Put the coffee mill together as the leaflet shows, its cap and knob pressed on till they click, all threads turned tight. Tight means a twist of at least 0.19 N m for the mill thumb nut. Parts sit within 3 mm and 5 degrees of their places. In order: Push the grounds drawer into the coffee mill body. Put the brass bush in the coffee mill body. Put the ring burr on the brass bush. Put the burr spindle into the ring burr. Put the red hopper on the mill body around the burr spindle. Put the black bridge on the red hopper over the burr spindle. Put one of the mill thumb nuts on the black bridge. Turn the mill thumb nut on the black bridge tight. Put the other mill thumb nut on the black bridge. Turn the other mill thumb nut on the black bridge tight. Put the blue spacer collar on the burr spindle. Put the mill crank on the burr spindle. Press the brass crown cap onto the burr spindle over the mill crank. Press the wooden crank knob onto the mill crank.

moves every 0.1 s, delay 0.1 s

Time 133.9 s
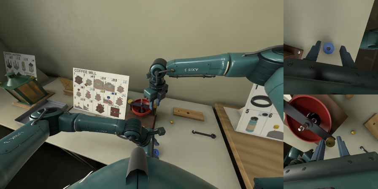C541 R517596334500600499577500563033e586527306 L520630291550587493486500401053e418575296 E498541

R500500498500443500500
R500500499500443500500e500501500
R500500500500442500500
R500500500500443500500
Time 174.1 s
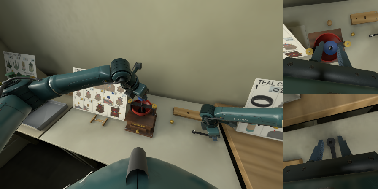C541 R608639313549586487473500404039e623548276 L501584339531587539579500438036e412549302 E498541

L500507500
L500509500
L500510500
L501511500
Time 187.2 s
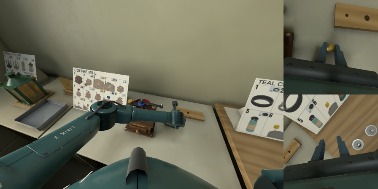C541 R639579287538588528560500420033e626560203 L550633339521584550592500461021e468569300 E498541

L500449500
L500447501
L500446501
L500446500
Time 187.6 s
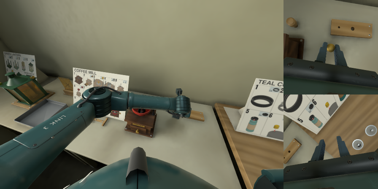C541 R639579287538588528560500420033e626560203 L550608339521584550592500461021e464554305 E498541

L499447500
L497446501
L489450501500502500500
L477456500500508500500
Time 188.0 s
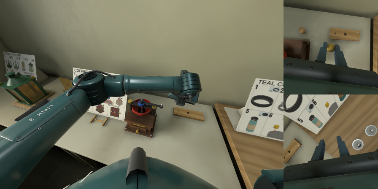C541 R639579287537588528560500420033e626560203 L548584339522584550591500459021e461542307 E498541

L464469500499515500500
L454483500499521500500
L450494499500523500500
L448499498500523501500
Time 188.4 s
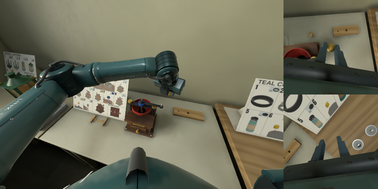C541 R640579287537588528560500420033e626560203 L532575339534584543579500439021e444539309 E498541

L447501498499522501500
L447502498499522500500
L449504498499522500500
L453508498499521500500
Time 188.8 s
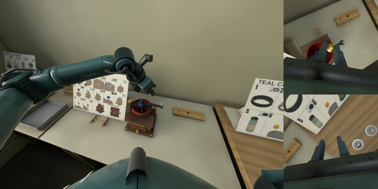C541 R640579287537588528560500420033e626560203 L509575338546584530554500416021e416543304 E498541

L465514498500515500500
L482518500500507500500
L495516500
L499509500
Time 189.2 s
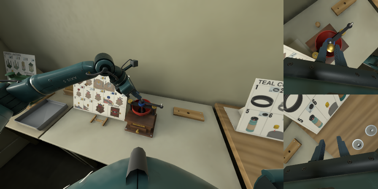C541 R640579287538588528560500420033e626560203 L497581337551584520537500407021e402548296 E498541

L500502500
hold
hold
R491503507500495500515 L505501502
R481506515500489500500 L510501504
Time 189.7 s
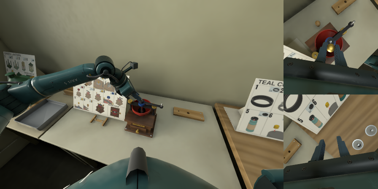C541 R639580287537588529561500421033e626559203 L497582337550584521538500407021e402549297 E498541

R470509523500483500500 L512502505
R462511528500478500500e508494515 L510502504
R458512531500476500500e509494522 L505501502
R456513532501475500500
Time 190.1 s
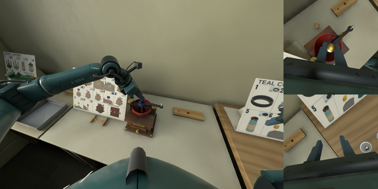C541 R627583297530588536578500437048e629557207 L501583339550584520538500407021e406550299 E498541

R456513532501475500500 L500503500
R455513532500475500500 L500507499
R455513532500475501500 L500508500
R455513532501475501500 L500508500
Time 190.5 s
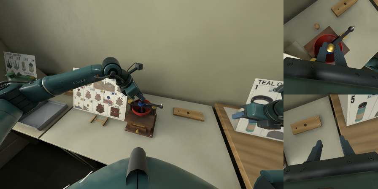C541 R608589311515588545595499470048e633551220 L501584339550584521538500407021e406550299 E498541

R456513531501475500500 L500507500
R456513530500475500500 L500507500
R456513531500475501500 L500508500
R455513531501474501500 L500510500
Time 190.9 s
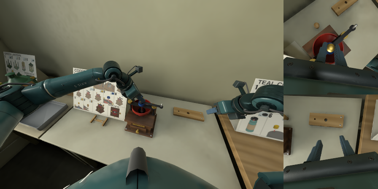C541 R588595325497588548600499508048e635542240 L501587339551584521538500407021e406552298 E498541

R456513531501475501500e487483551 L500510500
R457513531500475501500e483483552
R457513532501475500500e479487551
R457514530501475500500
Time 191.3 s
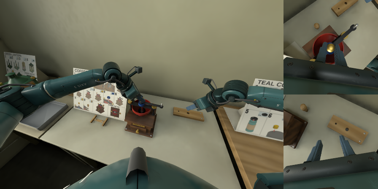C541 R568601339478588543589500545048e630535263 L501587339551583522538501407021e405553298 E498541

R457513530500475501500
R457512531500475501500
R457513531501475501500
R457513531501475501500
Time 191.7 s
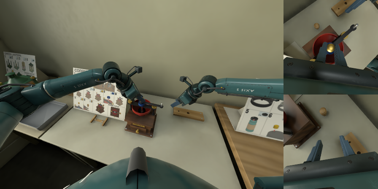C541 R549607352463587532566500575048e618533284 L501587339551583522538501407021e405552298 E498541

R458513530500475500500
R458513530500476500500
R461517527501478501500
R468521522501481501500
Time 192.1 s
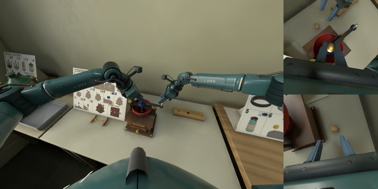C541 R527613366453587514529500596048e595545303 L502587339551583522538501407021e405552298 E498541

R482522514500489501500
R494521506500496500500
R500513502 L500510499
hold
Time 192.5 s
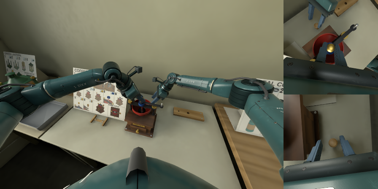C541 R520622370451587507514501599048e586551307 L502587339551583522538501407021e405552298 E498541

R501500501
hold
hold
hold
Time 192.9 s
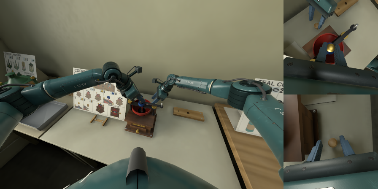C541 R520622370451587507515500599048e586552307 L501587339551583522538501407021e405552298 E498541

hold
R500501502
hold
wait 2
L500505499
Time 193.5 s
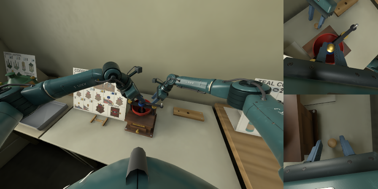C541 R520623371451587507515500599048e586552307 L501587339551583522538501407021e405552298 E498541

L500501499
L500496500
L500493500
L500493500
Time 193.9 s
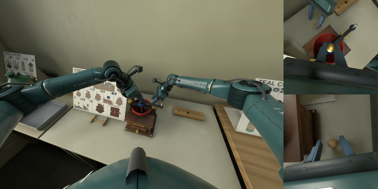C541 R520623371451587507515500599048e586552306 L501586339550584520538500407021e406551298 E498541

hold
hold
hold
R501509499 L500502499
R502518498 L500505499
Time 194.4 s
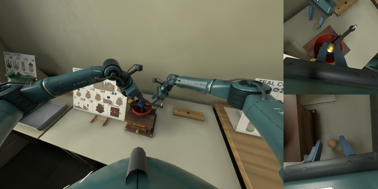C541 R520623371451587507515500599048e586552306 L501585339550584521538500407021e406551298 E498541

R502522498 L500504500
R501522500 L500502500500500500510
R500519500
R500514500
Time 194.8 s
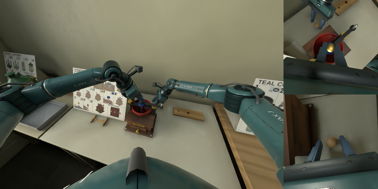C541 R521631370451587507515500599048e584557306 L501587339550584521538500407024e406552298 E498541

R500507500 L500500500
L500498500
L500490500
L498482500500499500500
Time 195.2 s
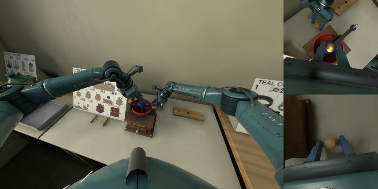C541 R521635370451587507515500599048e583559306 L501586339550584521538500407031e406552298 E498541

L488481498500494501500
L476487496499489501500
L463498495499482501500
R500500500500500501500 L454509493499477501500
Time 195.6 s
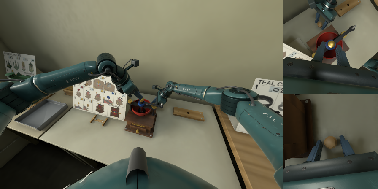C541 R521635370451587507515500599048e583559306 L496579338547584525546500411031e402548297 E498541

L450514492499475501500e466499472
L450514492498475502500
L450514491498475502500
L449514491498475501500
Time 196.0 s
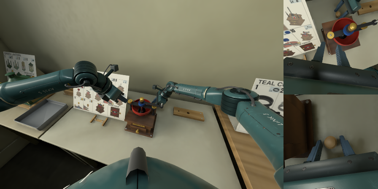C541 R521635370450586507515500599048e583559306 L475584335534586539575500434031e388547285 E498541

L448514491498475501500
L450513491498475501500
L453513491498477501500
L456512491498479501500
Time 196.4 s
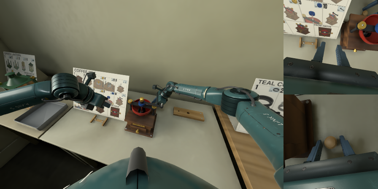C541 R521635370450586507515500599048e583559306 L452590331516587546595500468031e377548271 E498541

L465510493498483501500
L477506496499488500500
L489503498e497495493
hold
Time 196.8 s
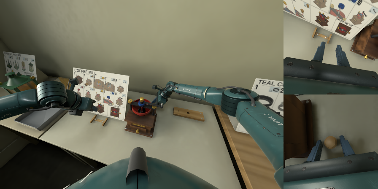C541 R521635370450586507515500599048e583559306 L436594327503588547600500494031e372547260 E498541

hold
hold
hold
hold
R499500499
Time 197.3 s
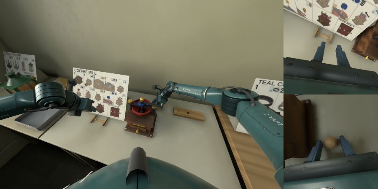C541 R521635370450586507515500599048e583559306 L436594327503588547600500494031e372547260 E498541

hold
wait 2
R500500500500500500460
R500500500500500500460
R500500500500500500460
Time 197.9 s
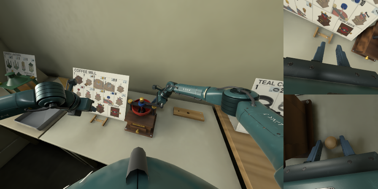C541 R521635370450586507515500599042e583559306 L436594327503588547600500494031e372547260 E498541

R500500500500500500462
hold
hold
R500494500
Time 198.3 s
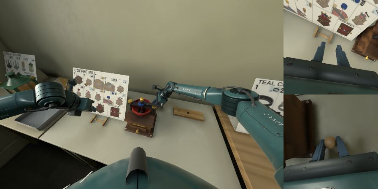C541 R521635370450586507515500599030e583559306 L436594327503588547600500494031e372547260 E498541

R500485500
R501476498500502500500e511480499
R501469494500504500500
R503463490500506500500
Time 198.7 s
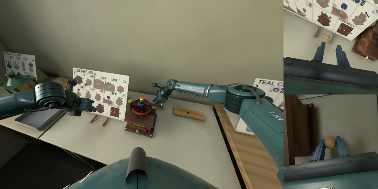C541 R521629370450586508516500599030e586555306 L436595327503588547600500494031e372547260 E498541

R504459486500509500500
R504455484500511500500
R504454482500511500500
R504454482499511500500
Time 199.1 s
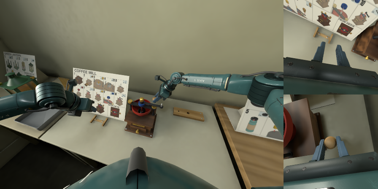C541 R522611364452586515529499596030e597541302 L436595327503588547600500494031e372547260 E498541

R504455483499511500500e515468486
R504455483499511500500e513468485
R504455483500511500500
R505457479500512499500
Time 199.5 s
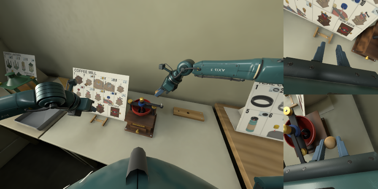C541 R524588355455586524547500589030e606524294 L436595327503588547600500494031e372547260 E498541

R506461474499512499500
R507470467499512500500
R508483459500512500500
R509496457500512500500e517490476
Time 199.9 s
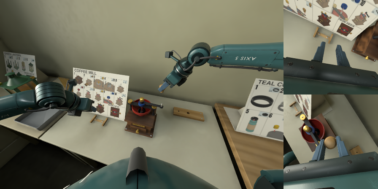C541 R527573344460587530560500580030e611517287 L436595327503588547600500494031e372547260 E498541

R508506460500511501500e514495480
R506513471499507500500
R503517486
R500515496
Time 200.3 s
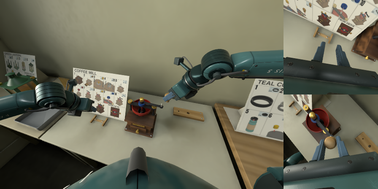C541 R530576327465586536572500569030e617516278 L436595327503588547600500494031e372547260 E498541

hold
R500501500
hold
hold
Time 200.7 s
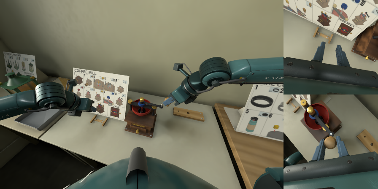C541 R530579327465587536572500570030e617516279 L436595327503588547600500494031e372547260 E498541

R496502506500500502500
R492503512501500503500
R490503513501500503500
R491502511
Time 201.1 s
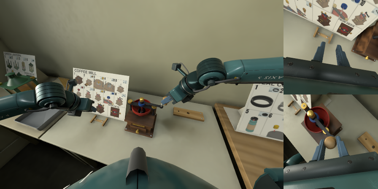C541 R528580330463585536572501570030e616517280 L436595327503588547600500494031e372547260 E498541

R495501506
R499501502501500501500
R500503500
R500506500
